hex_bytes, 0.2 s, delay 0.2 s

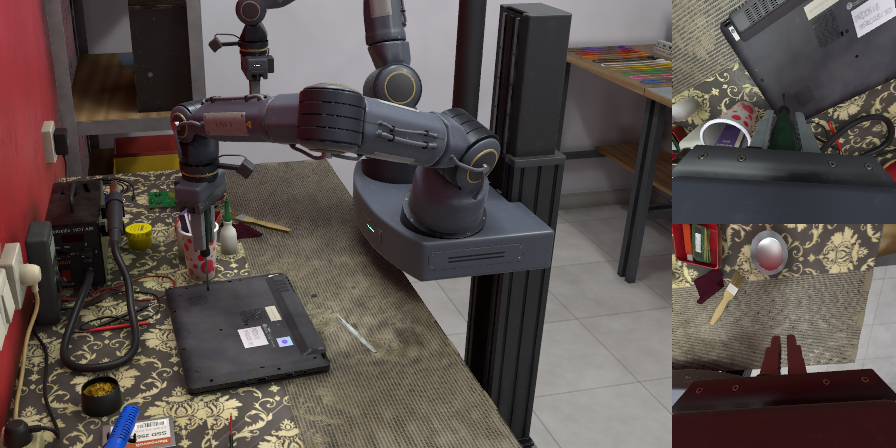R -186 514 1837, 0 100 0, -24 0 97, 8. L -235 621 1319, 0 100 0, -29 0 -96, 26. Base. Camera 747, 0 41 91, 100 -1 0

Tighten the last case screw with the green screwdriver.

800800800800800800EB78088037C3808804695FFF800800800
